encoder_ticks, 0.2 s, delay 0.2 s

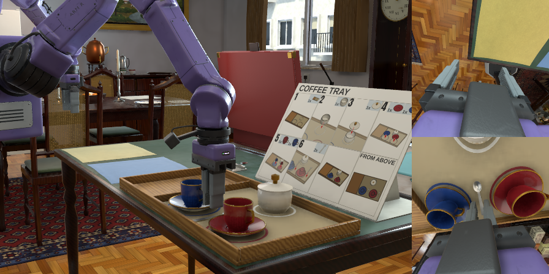R joints 150 28 -58 107 31 -41 -52, 261 -618 47, 0 0 -100, -27 -96 0, 17. L joints 158 -11 -11 113 34 -56 -19, 460 278 153, 0 0 -100, -26 -97 0, 94. Torso joints 693. Base. Camera -433 -1271 342, 71 69 -17, 70 -72 0
3759,2372,1392,3269,2396,1583,1459,17,3848,1928,1922,3337,2432,1410,1827,94,693,0,0,2048

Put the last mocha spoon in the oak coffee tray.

3782,2232,1413,3285,2438,1461,1567,17,3846,1928,1922,3336,2432,1409,1827,94,694,0,0,2048
